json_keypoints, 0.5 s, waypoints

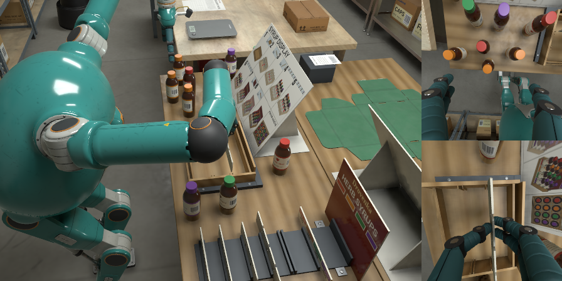R 487 -44 94, 13 9 -99, 99 -1 13, 0, tips 0 -7 144, 12 8 147, -12 8 147. L 353 261 235, 0 0 -100, 0 -100 0, 126, tips 0 75 145, 12 -74 147, -12 -74 147. Base. Camera 291 -908 856, 13 73 -67, 99 -17 1
{"right": {"points": [471.1, -55.0, 211.9, 477.0, -43.6, 92.2, 496.9, -43.8, 94.9], "thumb": [0.0, -6.8, 144.4], "index": [11.5, 8.3, 146.5], "middle": [-11.5, 8.2, 146.5]}, "left": {"points": [353.5, 260.8, 355.2, 353.5, 187.7, 235.3, 353.5, 333.8, 235.2], "thumb": [0.0, 75.1, 145.4], "index": [11.5, -74.0, 146.6], "middle": [-11.5, -74.0, 146.6]}, "base": [0.0, 0.0, 0.000]}

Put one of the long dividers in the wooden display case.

{"right": {"points": [471.5, -58.6, 197.6, 477.3, -47.1, 77.9, 497.1, -47.3, 80.5], "thumb": [0.0, 2.9, 140.1], "index": [11.5, -1.5, 142.4], "middle": [-11.5, -1.5, 142.5]}, "left": {"points": [353.6, 261.0, 355.1, 353.6, 187.9, 235.1, 353.6, 334.0, 235.0]}, "base": [-0.1, 0.1, 0.000]}
